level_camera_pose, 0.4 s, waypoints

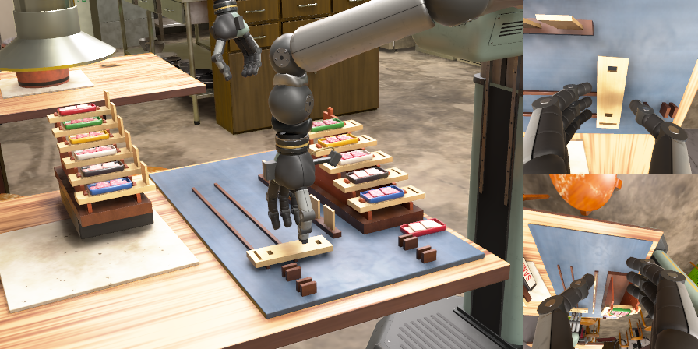R -78 383 1768, 15 97 -21, 80 0 60, 47, tips 0 -33 145, 23 31 147, 0 32 147, -23 32 146. L 34 544 1167, 0 100 -1, 35 0 -94, 56, tips 0 38 145, 23 -36 146, 0 -36 147, -23 -36 146. Base. Camera 616, -2 35 94, 100 5 0
R480596692515597479580500560047t500500500i500500500m500500500r500500500 L508636542500600499535500406056t500500500i500500500m500500500r500500500 B500500500

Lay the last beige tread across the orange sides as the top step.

R480596692515597479580500560048t500499500m500499500 L508645542500600500535500406056i500501500m500501500r500501500
